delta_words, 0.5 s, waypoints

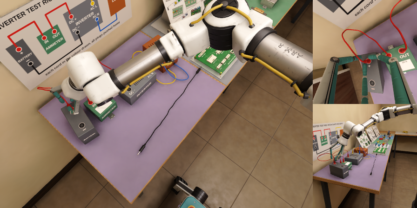R -316 680 358, -49 86 11, 86 50 -8, 25, tips 0 -19 199, 17 9 200, -16 9 200. Base. Camera 819, 3 88 47, 100 -3 0

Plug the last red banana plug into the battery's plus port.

R up 3 near 7 tipnear 7 cw 6 tipright 22 close 1t500500500i500500500m500500500 B500500500
